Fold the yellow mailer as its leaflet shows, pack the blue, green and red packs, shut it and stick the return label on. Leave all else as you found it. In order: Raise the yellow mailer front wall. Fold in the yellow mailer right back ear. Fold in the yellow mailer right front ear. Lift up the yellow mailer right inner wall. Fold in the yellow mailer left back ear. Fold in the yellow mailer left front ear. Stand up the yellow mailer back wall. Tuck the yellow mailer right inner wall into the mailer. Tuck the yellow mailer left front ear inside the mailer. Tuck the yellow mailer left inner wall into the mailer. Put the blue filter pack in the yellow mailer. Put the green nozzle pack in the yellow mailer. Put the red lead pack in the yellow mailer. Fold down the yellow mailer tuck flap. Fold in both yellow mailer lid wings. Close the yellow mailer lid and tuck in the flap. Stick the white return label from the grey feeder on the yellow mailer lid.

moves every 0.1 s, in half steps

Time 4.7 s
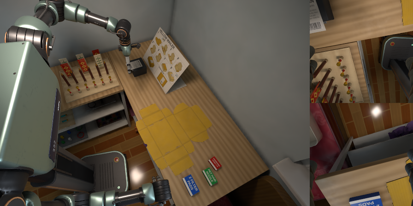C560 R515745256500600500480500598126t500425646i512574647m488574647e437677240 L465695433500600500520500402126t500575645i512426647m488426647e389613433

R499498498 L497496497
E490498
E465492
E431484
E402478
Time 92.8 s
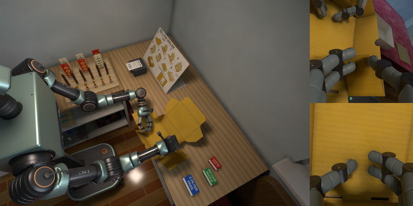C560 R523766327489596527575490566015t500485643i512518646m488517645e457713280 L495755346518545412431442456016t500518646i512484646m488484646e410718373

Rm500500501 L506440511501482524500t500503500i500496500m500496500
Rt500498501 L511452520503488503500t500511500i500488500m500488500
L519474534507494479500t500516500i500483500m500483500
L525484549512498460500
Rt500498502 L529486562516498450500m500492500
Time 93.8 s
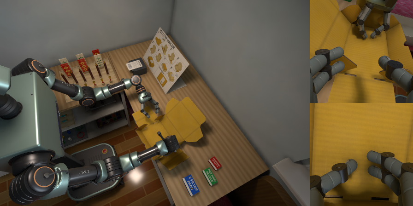C560 R523766327489596527575490566014t500485643i512516646m488517645e457713280 L505743369546547425420486441049t500534646i512467647m488467647e405719384

Rt500497502 L507554525520518482500
L500566511516524492500
Rt500498502 L493572497513526499500
Ri500499500 L488560486509526504500
L486542481506522507500
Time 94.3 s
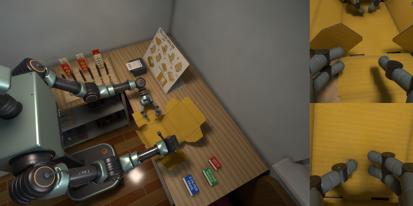C560 R523766327489596527575490566014t500485643i512517646m488517644e457713280 L504760373535554423408502460049t500534646i512467647m488467647e412714388

L491522485504512506500
hold
Rt500497502i500501500
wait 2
Rt500496502
Lt500503501i500497501m500497501
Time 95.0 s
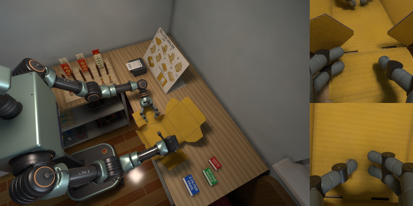C560 R523766327489596527575490566014t500485643i512517646m488517644e457713280 L503763371529556422406500465050t500534646i512467647m488467647e414713387

Lt500519502i500481502m500481502
Rm500501502 Lt500544496i500457497m500456497
Lt500557484i500446489m500446489
Lt500549480i500448480m500451483
Lt500529483i500469484m500467482
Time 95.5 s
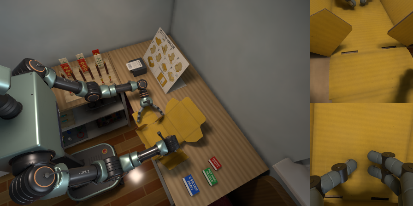C560 R523766327489596527575490566014t500485643i512517646m488516645e457713280 L503763371529556422406500465126t500588636i512414640m488414640e414713387

Lt500514490i500483488m500483488
Lt500507494i500494495
hold
Rt500497502
Rm500501501
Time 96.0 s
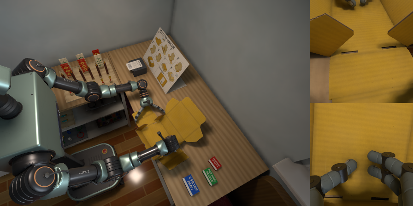C560 R523766327489596527575490566014t500485643i512517646m488516645e457713280 L503763371529556422406500465126t500602626i512398629m488398629e414713387

L504500500
L510500502498500499500
Rt500497502 L512500503
Rm500500502 L508500501500498500500
hold
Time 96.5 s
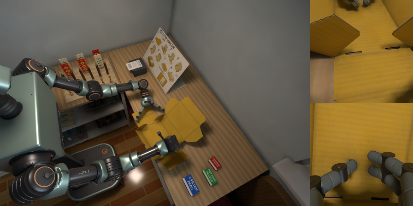C560 R523766327489596527575490566014t500485643i512517646m488517644e457713280 L504763372530555422407500464126t500602626i512398629m488398628e416711388

hold
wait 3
Rt500496502i500501500m500501501
L505502493
L513506479
L519508471
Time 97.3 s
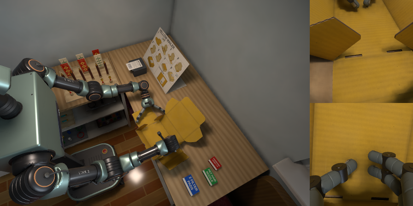C560 R523766327489596527575490566015t500485643i512518646m488517645e457713280 L506764369530555422407500464126t500602626i512398629m488398628e417711387

Rt500497502i500499500 L522508468
Rm500500501 L513504469
Rt500498501 L494502472
L478502474500498500500
Rt500497502 L469502474
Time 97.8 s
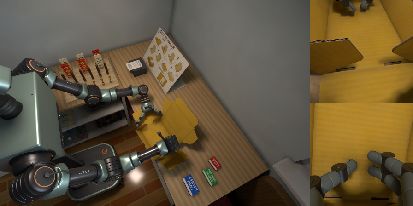C560 R523766327489596527575490566014t500485643i512517646m488517644e457713280 L506765362531555422407500463126t500602626i512397628m488398628e415713382

Rt500498502 L472502473500496500500i500501500
Rt500499502i500499500 L484500472500494500500
R494526493 L498502469499486502500
Rm500499501 L513502464499474502500i500499499
Rt500497501 L514498476500474500500
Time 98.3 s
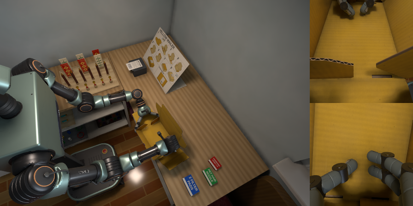C560 R523766326489596527575490566013t500486643i512516646m488517645e457713280 L503765356543555428414500448126t500602626i512399629m488398628e405721373

Rt500496502i500501500m500500502 L510490498i500498499
R495526496 L507488509i500498499
hold
Rt500497502 L503498503t500499500
Li500501501
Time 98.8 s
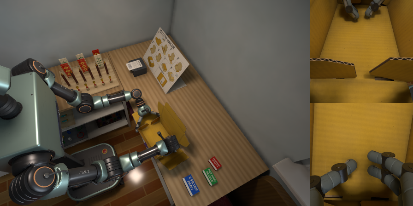C560 R524766327490596527575490566014t500485643i512517646m488516645e457713280 L504763357545555429415500447126t500602626i512396627m488398628e403721373

Li500502501
hold
Lm500506504
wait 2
Lm500505503
Lm500505503
Lm500505503
Lm500504502
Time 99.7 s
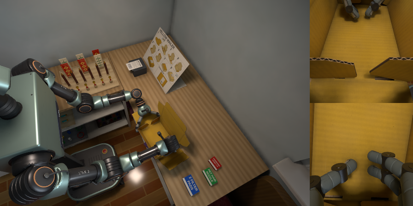C560 R524766327490596527575490566014t500485643i512517646m488516645e457713280 L504763357545555429415500447126t500601626i512399629m488408635e404721373

Lm500504502
Lm500504502
Lm500505504
hold
Lm500504503
Lt500497503i500502502m500502501
Lt500491507i500507505m500507503
Lt500485510i500512508m500512505
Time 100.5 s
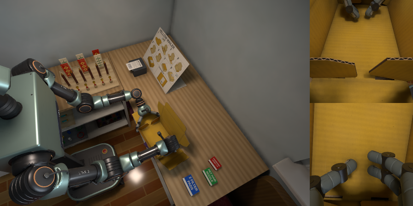C560 R524766327490596527575490566014t500485643i512517646m488516645e457713280 L504763357545555430415500447126t500600627i512400630m488413638e404721373

Lt500486510i500511508m500513506
Lt500488508i500510506m500515507
Lt500491505i500510505m500514506
Lt500490506i500513506m500518508
hold
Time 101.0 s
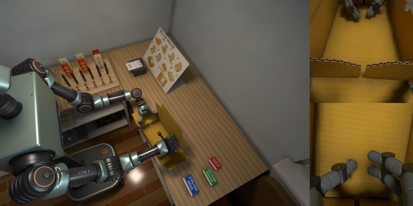C560 R524766327489596527575490566014t500485643i512517646m488516645e457713280 L504763358545555430416501446126t500585637i512415639m488421643e404721373

Lm500517507
Lt500493504i500508503m500519507
L499504491499500502500i500508503
Lm500520507
hold
Li500506503
Lt500493504
Lt500494503
Li500507503m500520507
hold
hold
Li500507503
hold
hold
Lm500520506
Li500507504
Li500508504
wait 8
Li500509504
hold
hold
R493506495
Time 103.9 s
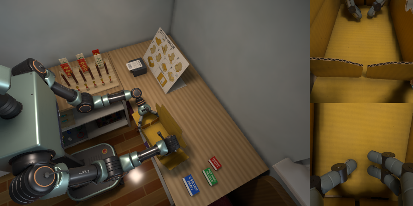C560 R524766327489596527575490566015t500485643i512517646m488516645e457713280 L505763358546555430416501446126t500587637i512420642m488424644e403721373

R493488495
R494484498m500501501 L497506492
R498484499m500501500 Lt500483509i500515506m500525507
R496476498509496493500t500497500i500503500m500503500 L493508495
R497458497519490486500t500492501i500508501m500508501 L495508496
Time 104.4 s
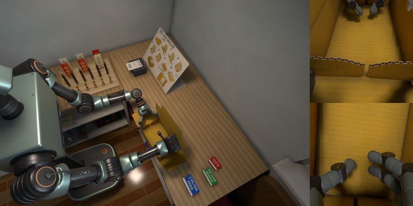C560 R523762326490595529574488566018t500482645i512517646m488518646e455714278 L505763357546555430416501446126t500589636i512424643m488426645e403722372

R496448494527486477500t500489501i500510501m500510501 Lt500484509i500511505
R498444495533486468500
R500448500535488463500i500505500m500505500
R503452503536490461500
R504454506536492461500
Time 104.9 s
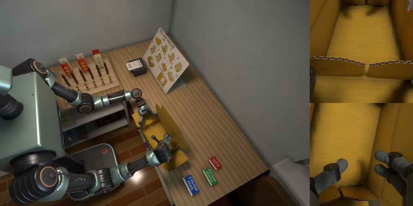C560 R523748326512583555556449565039t500471646i512527647m488527647e445722266 L505763357546555430416501446126t500590636i512423644m488427646e403722373

R504454506536496461500
R505450504536498461500
R505448504535500463500
R501452503528500468500
R501462503521500476500
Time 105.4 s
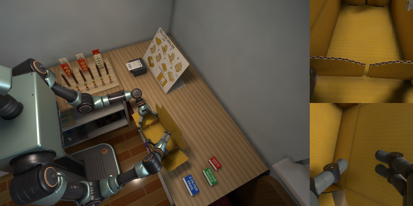C560 R525734328535554576531416545039t500471646i512528647m488528647e435726253 L505763357546555430416501446126t500590636i512423644m488427646e403721373

R515478511512500488500
R529494519
R536498523
R535496521
R535496521
